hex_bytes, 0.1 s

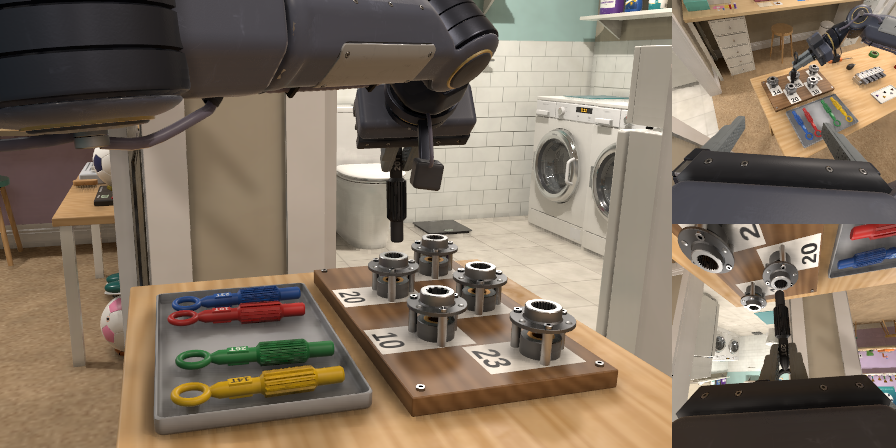R 69 107 724, -7 57 82, -99 3 -11, 12. L -240 -30 836, 77 62 -17, -23 2 -97, 110. Camera 288, 0 24 97, 100 -1 0

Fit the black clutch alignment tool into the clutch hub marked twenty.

8177FB8117FD7EB823FFF800800800800800800000
